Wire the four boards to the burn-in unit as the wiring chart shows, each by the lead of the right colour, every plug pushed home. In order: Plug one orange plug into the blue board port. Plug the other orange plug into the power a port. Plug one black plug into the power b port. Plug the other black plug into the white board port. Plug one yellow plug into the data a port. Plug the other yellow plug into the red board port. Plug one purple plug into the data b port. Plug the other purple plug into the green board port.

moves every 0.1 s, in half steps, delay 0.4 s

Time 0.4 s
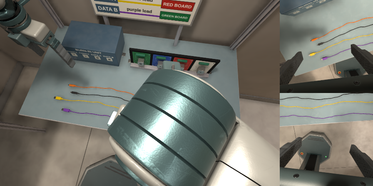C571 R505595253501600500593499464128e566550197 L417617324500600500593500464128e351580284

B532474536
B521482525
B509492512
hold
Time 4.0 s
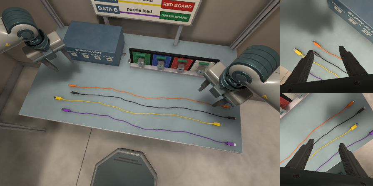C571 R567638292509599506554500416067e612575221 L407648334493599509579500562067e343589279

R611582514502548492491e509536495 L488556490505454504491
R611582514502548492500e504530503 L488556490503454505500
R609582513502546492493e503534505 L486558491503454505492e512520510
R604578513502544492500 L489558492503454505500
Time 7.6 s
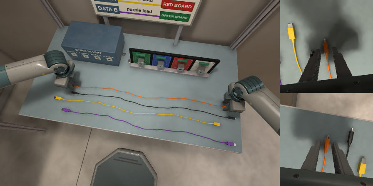C571 R612691295521598497486500401031e618600218 L400688326479598503514500599031e343607279

hold
hold
hold
hold
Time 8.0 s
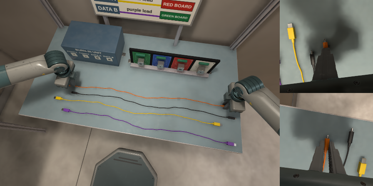C571 R612691295521598497486500401011e618600218 L400688326479598503514500599000e343607280

R498496496
R498494496
hold
hold
hold
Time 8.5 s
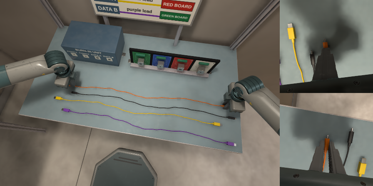C571 R612691295521598497486500401011e618600218 L400688326479598503514500599000e343607280

hold
L499498498500500500531
hold
hold
hold
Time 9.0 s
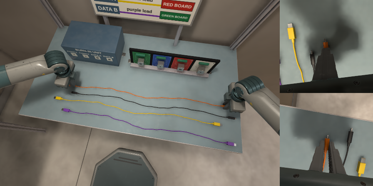C571 R612690295521598497486500401011e618600217 L400688326479598503514500599000e343607280

L499490498
L499478498
L499458498
L499436498
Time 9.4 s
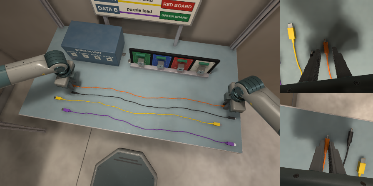C571 R612690295521598497486500401011e618600217 L400688326479598503514500599031e343607280

L499428498
L499434498
L498452496500500500500
L499472498
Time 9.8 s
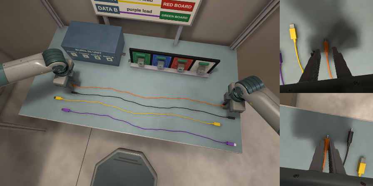C571 R612690295521598497486500401011e618600217 L400685326479598503514500599031e343606279

hold
hold
hold
L496508497e504500503
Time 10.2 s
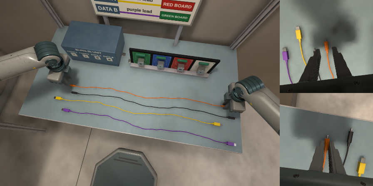C571 R612690295521598497486500401011e618600217 L400674326480598503514500599031e342601279

L495522498e504506503
L490544498e501518502
L488562499e500530500
L488570499e500532500
Re497498506 L489566501
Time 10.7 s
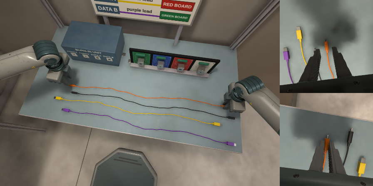C571 R612690295521598497486500401011e618600217 L400674326479598503514500599031e342600279

L493554499
L496540497
L499524498
L499512498
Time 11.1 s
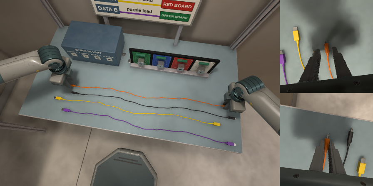C571 R612690295521598497486500401011e618600217 L399682327479598502514501599031e342604279

hold
L499500498502500499469
hold
hold
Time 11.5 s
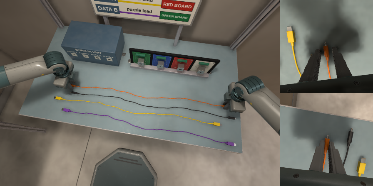C571 R612690295521598497486500401011e618600218 L398690327479598502514501599031e342607279

L499498498500500500500
hold
hold
R493486499500496500500 L500484500500506500500
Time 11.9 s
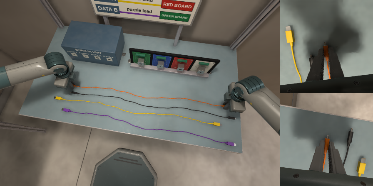C571 R612690295521598497486500401011e618600218 L398691327480598503514500599012e342607279

R488470502500488500500 L499468503500514500500
R475444509502478499500 L498444505500524500500
R462426513502468499500 L497430511500534500500
R437424522500460500500 L497428515500542500500
R416434529498456501500e479468534 L495436521500546500500
R397444536498454501500e471466547 L495446525500546500500
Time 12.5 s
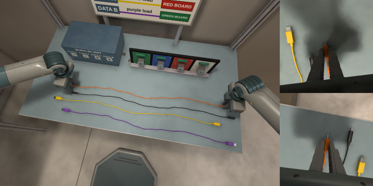C571 R611689295521598497487500401011e618599217 L398690327479598503516500599011e342607279

R387452539500454500500 L494452528500546500500
R385456538500454500500 L494458528500548500500
R383458539501454502500 L496462527500548500500
R383462539501454502500 L496466527500548500500
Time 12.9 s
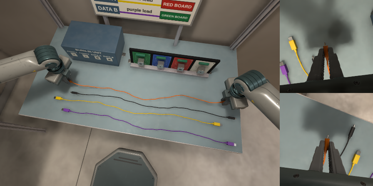C571 R603678299521598502508500400011e617594219 L398678329481598508538500593011e340602277

R383468539501454502500 L497470529500546500500
R383474539500452500500 L497476529502546499500
R383480539500452500500e446486565 L496480527502548499500
R381486540500452500500e443486564 L496486527503548501500
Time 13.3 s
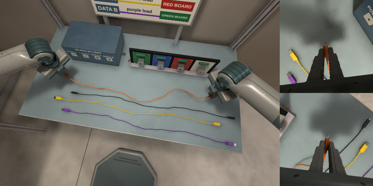C571 R584670306520598507534500406011e611590227 L397671334484598512561500579011e339599276

R383490539500454500500 L496488527501548502500
R382494538501454502500 L498492526500548500500
R382496538501454502500 L499496528500548500500
R383498539501454502500 L499500528500546500500
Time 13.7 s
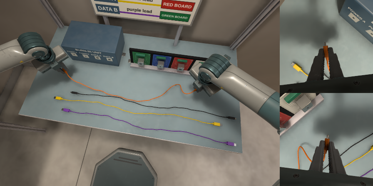C571 R568666312517598511555500416011e604587237 L397668339487598516578500563011e338597275

R383498539501454502500 L499502528502546499500
R393504541500454500500 L500506530502548499500e508500507
R409512541500454500500 L502512533502548499500e508506507
R436526545501454502500 L504524537503546501500
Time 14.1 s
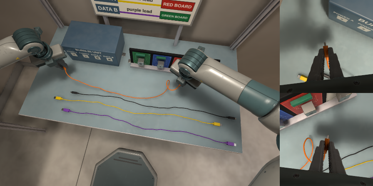C571 R546665320513598516577500436011e595586247 L396666344493598519593500536011e337597275

R464540546501456502500 L507534539501544502500
R486542541503464501500 L509538538501538502500
R499538532503472501500 L510534531500530500500
R503522519503482501500 L506522520502518499500
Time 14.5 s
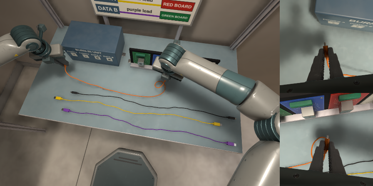C571 R530665326509598518589500455011e584587256 L396667348498598520599500513011e337597275

hold
hold
R502498499
hold
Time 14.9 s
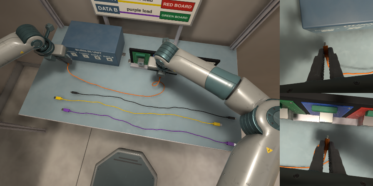C571 R524672334504598520598500479011e579592260 L397674356503598520599500487011e340601277

hold
hold
hold
R503498496 L503496496
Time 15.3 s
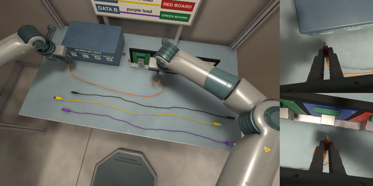C571 R524674335503598520599500483011e579593260 L397675357504598521599499484011e340602277

hold
L504496498
L504496498
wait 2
R501500502
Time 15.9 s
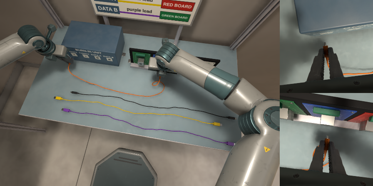C571 R524674335503598520599500483011e580594260 L397675357504598520599499484011e340602278

R498500505
R498500508 L505496502
R496500509 L508496507
R497500511499498498500 L510496511
R499500512 L511498512
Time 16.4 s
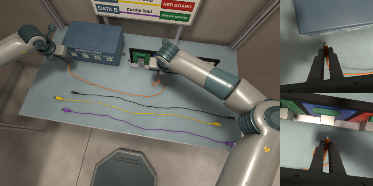C571 R524674335503598520599500483011e579594260 L398675357504598520599499484011e340602278

R499500512 L509498513501502502500
R498500510 L509498513
R500500509 L508496511
R502498508 L505496509
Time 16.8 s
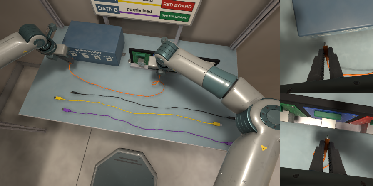C571 R523674337503598520599500483011e578594261 L399675358504598520599499484011e341602279

R502498508 L504496507
R503498510 L502496508
R503498510 L503498510
R504498512 L504498512
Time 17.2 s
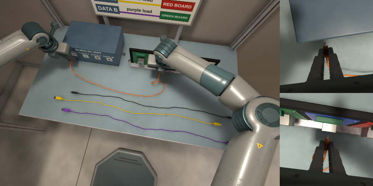C571 R523675340504598520599499484011e576594262 L400675361504598520599500483011e344602280

R504498516 L507496517
R504496520 L507496521
R505496522503500501500 L506496524
R505496522 L505498522
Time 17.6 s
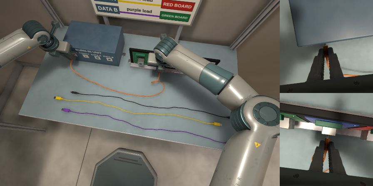C571 R523675341504598519599499484011e575595263 L400675362503598520599500483011e345602281

L506498520
hold
R502496504 L503498505
R501496497 L502498499
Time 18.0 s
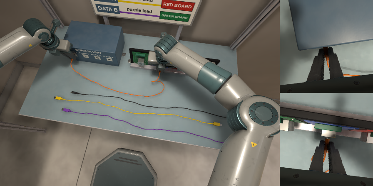C571 R523675342504598518599499484011e573596264 L400675363503598519599500483011e348602283

R501496493e505490497 L502498495
R500496491 L501496493
R500496491
hold
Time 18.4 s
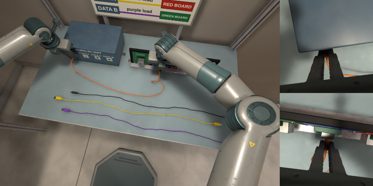C571 R524675344503598518599500484011e572596264 L400675364503598519599500483011e349602283

L502496495
hold
hold
R500496491498500501519 L502496495500500500520
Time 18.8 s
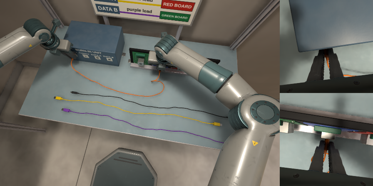C571 R524675344503598520599500484011e574594263 L400675364503598520599500483011e347602282

hold
hold
hold
R503492496500502500500 L501492497500498500500
R501478493500506500500 L501480493500494500500
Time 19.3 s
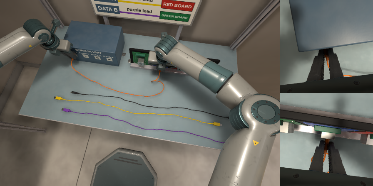C571 R524675343503598520599500484023e574594263 L400675364503598521599500483011e346602282

R507458483500514500500 L501460484500486500500
R517438468500524500500 L498442471500476500500
R541438453500532500500 L499442460500468500500
R569456443500540500500 L501454454500460500500e492470493
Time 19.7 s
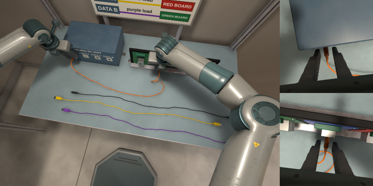C571 R523674342503598519599500484030e574594263 L400675364503598521599500483031e346602282

R591478436500546500500 L502472449500456500500e492478493
R605492433500548500500 L505486450500454500500
R608498431500548500500 L506494447500454500500
R608498429500548500500 L506496447500452500500
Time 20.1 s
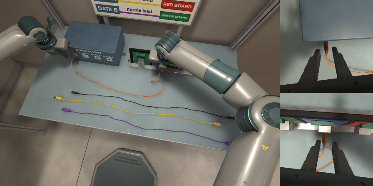C571 R526667339505598519596500473030e577589261 L400668360501598521600500494031e344599280

R609498429499550498500 L505498445498452501500
R609498429499550498500e564498437 L503498446498452501500
R609498429497550499500e559496437 L503500446498454501500
R608500429498548501500e559500432 L504502448499454498500
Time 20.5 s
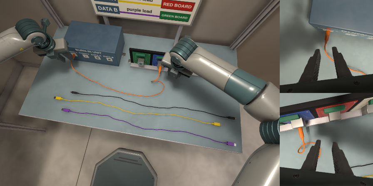C571 R541664329510598518586500449030e589587251 L400664353496598521598500519031e342595279

R606500430498548501500e555502433 L503504446499452498500
R608504429500548500500 L505506445500452500500
R607506428499548498500 L505506445500452500500
R607512428499550498500 L506508447500454500500
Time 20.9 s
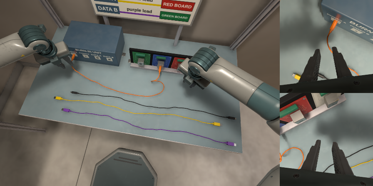C571 R559664317515598514568500427030e601586240 L401664344490598519589500545031e341595278

R607516428499550498500 L505512445500454500500
R607522428499550498500 L505518445500452500500
R605526429500548500500e537518433 L505522445498452501500
R605532429500548500500 L505528445497452499500
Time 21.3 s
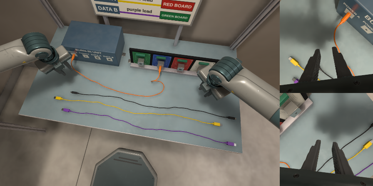C571 R574664307517598510549500413030e610587228 L402665337486598516576500565031e340595277

R604534431500548500500 L505532445499454498500
R601536431499548498500 L505534445499454498500
R590532439499542498500 L503532451500458500500
R570524452499532498500 L504526460500464500500
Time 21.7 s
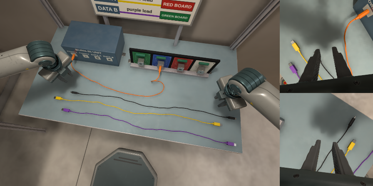C571 R594668294520598504519500402030e618590215 L403668327482598512553500585031e340596278

R545514469499522498500 L503518471500476500500
R523506483 L501510484
R507500492
hold
